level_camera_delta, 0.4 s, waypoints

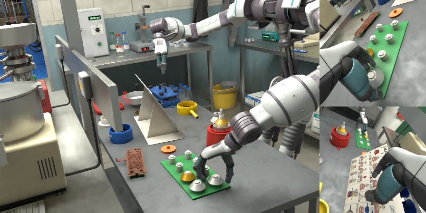R -15 413 1769, 0 100 0, -11 0 -99, 26, tips 22 26 153, 22 90 155, 9 54 92. L 149 677 1061, 0 100 0, 92 0 -39, 69, tips 22 -13 153, 34 -103 155, 9 -102 154. Base. Camera 716, -3 34 94, 100 9 0

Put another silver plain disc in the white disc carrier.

R500501500500500500501t500500500i500500500m500500500 L500508499500500500498t500497500i500501500m500501500 B500500500
